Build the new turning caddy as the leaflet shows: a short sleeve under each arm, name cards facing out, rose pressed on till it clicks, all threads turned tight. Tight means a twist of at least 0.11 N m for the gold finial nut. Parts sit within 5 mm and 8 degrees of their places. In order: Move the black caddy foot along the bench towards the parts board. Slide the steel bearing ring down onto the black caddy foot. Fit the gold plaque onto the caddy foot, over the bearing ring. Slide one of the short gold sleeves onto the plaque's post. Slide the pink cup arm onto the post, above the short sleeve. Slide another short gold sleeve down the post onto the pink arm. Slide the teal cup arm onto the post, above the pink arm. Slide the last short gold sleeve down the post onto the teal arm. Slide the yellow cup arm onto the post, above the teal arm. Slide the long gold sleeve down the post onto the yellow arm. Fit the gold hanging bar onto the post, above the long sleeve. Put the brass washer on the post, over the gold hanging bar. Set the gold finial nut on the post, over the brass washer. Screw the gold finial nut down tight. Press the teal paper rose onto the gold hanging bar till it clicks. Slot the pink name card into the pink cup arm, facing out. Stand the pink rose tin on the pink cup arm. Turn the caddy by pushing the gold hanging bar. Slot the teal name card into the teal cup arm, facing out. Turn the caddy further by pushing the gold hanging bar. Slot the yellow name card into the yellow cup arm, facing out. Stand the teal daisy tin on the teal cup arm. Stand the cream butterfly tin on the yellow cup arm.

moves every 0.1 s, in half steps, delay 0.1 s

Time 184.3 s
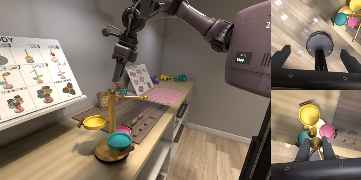C517 R484531378473596505519500598025e542447435 L507484321500600500489500599110e581420296

R496498498
R491500496
R485502495
R482504492
R487508494
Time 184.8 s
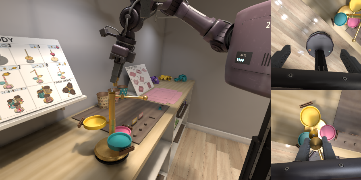C517 R481531377473596505519500598025e541447434 L507484321500600500489500599110e581420296

R496508498
R502504499
hold
hold
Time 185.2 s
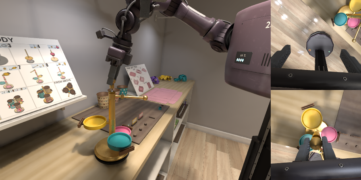C517 R479533376473596505519500598025e540449432 L507484321500600500489500599110e581420296

R503498501
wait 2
R503502501
R503504501
R503506501
